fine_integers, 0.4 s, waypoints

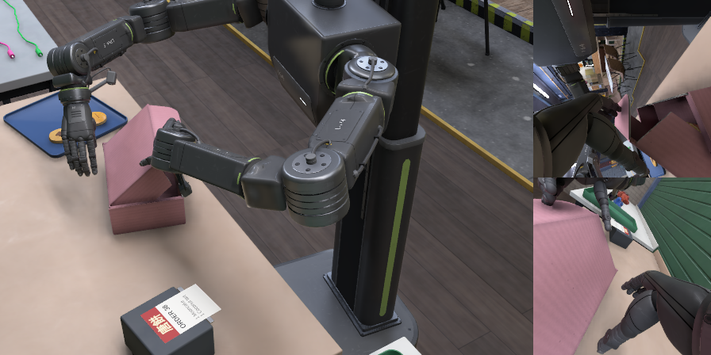R 550 -71 115, -6 2 -100, 23 97 0, 81, tips 13 -8 104, 18 86 105, 3 87 105, -11 87 102, -23 86 87. L 426 27 165, 41 -67 -61, 84 55 -4, 81, tips 13 8 104, 17 -88 104, 3 -87 105, -11 -87 102, -23 -86 87. Base. Camera 657 1143 986, -30 -72 -62, -93 38 0
54996,-7145,11543,-3575,-30617,-152,8060,1296,-781,10407,1795,8605,10529,311,8664,10537,-1056,8693,10243,-2336,8603,8675,42552,2669,16537,10711,20290,-5735,8060,1257,776,10411,1711,-8789,10435,335,-8668,10535,-1052,-8677,10241,-2316,-8564,8703,0,0,0

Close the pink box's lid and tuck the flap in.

54694,-4062,5602,-3634,-30583,-151,8060,1303,-799,10446,1792,8666,10537,386,8707,10533,-1052,8707,10240,-2345,8618,8662,43320,2518,15201,11372,19438,-4135,8060,1255,781,10366,1813,-8475,10516,339,-8645,10531,-1049,-8696,10237,-2317,-8573,8704,14,-36,-3
